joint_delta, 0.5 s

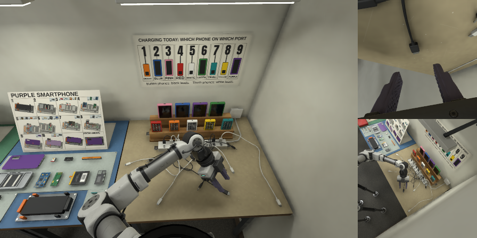R joints -56 53 96 116 -92 -83 -115, 556 -196 67, -38 -55 -74, 83 -56 0, 49. Torso joints 686. Base. Head -3 44. Camera 252 -4 722, 72 -3 -69, -5 -100 0

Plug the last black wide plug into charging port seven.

R474462541472518525535500 B500500500
